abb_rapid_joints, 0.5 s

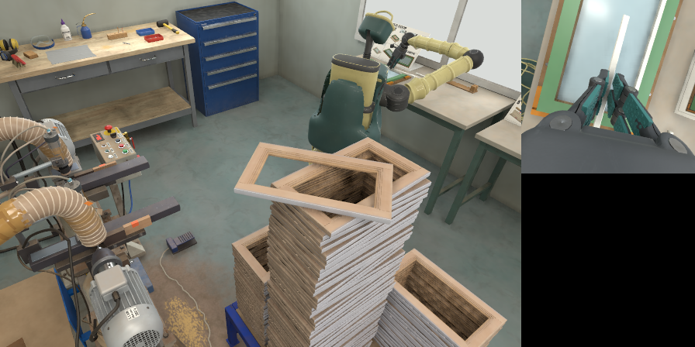R joints 115 38 78 110 109 65 1, 697 3 98, 14 36 -92, 93 -37 0, 10. Torso joints 405. Base. Camera -2038 -637 1153, 66 43 -62, 55 -84 0
MoveAbsJ [114.6,38.3,78.0,110.3,109.1,64.5,1.0], vmax, fine, tool0;
g_MoveTo 10.4;
Set_torso [405.2];
Set_base [0.0,0.0,0.0];

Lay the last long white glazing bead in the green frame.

MoveAbsJ [114.7,25.5,78.6,106.1,107.9,62.2,9.3], vmax, fine, tool0;
g_MoveTo 0.0;
